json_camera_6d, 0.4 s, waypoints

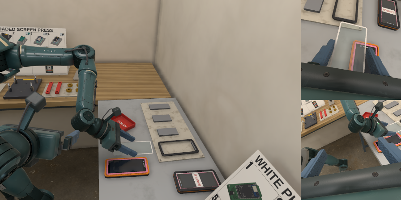R -237 75 508, -5 -4 100, 99 15 6, 110. L -67 171 803, 74 50 45, 16 52 -84, 68. Camera 625, 8 -86 -51
{"right": {"position": [-0.237, 0.075, 0.508], "rotation": [0.149, -0.988, -0.031, 0.987, 0.147, 0.059], "gripper": 0.110}, "left": {"position": [-0.067, 0.171, 0.803], "rotation": [0.656, -0.690, -0.307, 0.155, 0.521, -0.839], "gripper": 0.068}}

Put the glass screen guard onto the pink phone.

{"right": {"position": [-0.237, 0.075, 0.508], "rotation": [0.149, -0.988, -0.031, 0.987, 0.147, 0.059], "gripper": 0.110}, "left": {"position": [-0.086, 0.222, 0.774], "rotation": [0.655, -0.688, -0.312, 0.144, 0.519, -0.842], "gripper": 0.064}}
